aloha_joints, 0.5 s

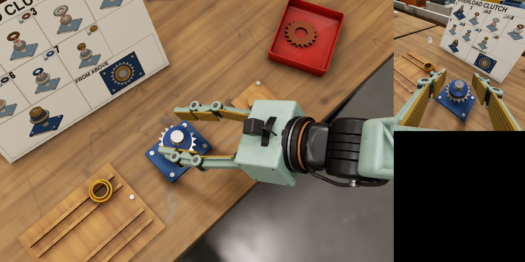R joints 6 45 113 133 40 19, 981 56 133, 73 39 -55, 47 -88 0, 72. Torso joints 167. Camera 753 228 930, 25 -24 -94, -68 -74 1
[0.110, 0.788, 1.977, 2.314, 0.696, 0.337, 0.41, 0.167]

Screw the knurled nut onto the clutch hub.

[0.057, 0.755, 1.805, 1.693, 0.470, 0.898, 0.39, 0.167]
